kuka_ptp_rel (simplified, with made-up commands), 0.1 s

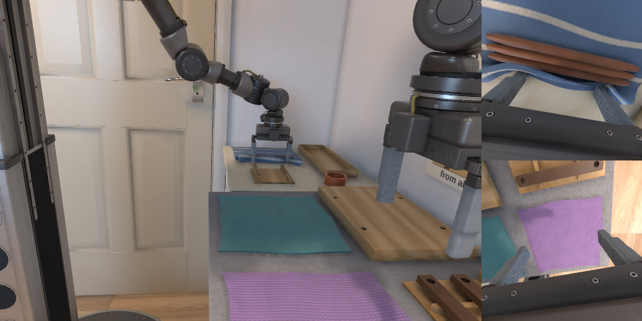R joints 70 47 -92 81 -71 -11 122, 519 -402 180, 0 0 -100, 0 -100 0, 110. L joints 27 13 -2 50 -46 -72 -54, 537 327 13, 0 0 -100, 100 -8 0, 108. Torso joints 916. Base. Camera 267 -686 335, 15 94 -30, 99 -15 5

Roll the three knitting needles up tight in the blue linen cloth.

R: PTP_REL {A1 -0.02, A2 0.10, A3 0.01, A4 0.10, A5 0.04, A6 -0.01, A7 -0.01}
L: PTP_REL {A1 -0.30, A2 -0.22, A3 1.27, A4 1.50, A5 -1.61, A6 -1.49, A7 0.84}
